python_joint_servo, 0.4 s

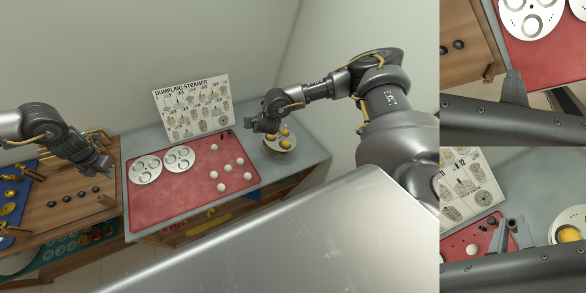R joints 89 51 -118 118 -52 -60 -17, 561 -371 202, 70 -21 -68, -29 -96 0, 16. L joints 96 33 -117 99 -66 1 -55, 521 267 187, 0 0 -100, -50 -87 0, 0. Torso joints 860. Base. Head -22 54. Camera 118 -27 746, 54 -22 -81, -37 -93 0
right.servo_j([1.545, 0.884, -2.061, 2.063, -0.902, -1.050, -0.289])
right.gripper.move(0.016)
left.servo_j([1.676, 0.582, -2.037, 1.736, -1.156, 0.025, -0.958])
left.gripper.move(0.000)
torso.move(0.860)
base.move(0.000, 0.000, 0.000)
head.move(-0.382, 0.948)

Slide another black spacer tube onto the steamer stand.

right.servo_j([1.664, 1.270, -2.079, 2.216, -0.709, -0.940, -0.700])
right.gripper.move(0.009)
left.servo_j([1.676, 0.583, -2.037, 1.737, -1.156, 0.024, -0.957])
head.move(-0.383, 0.948)
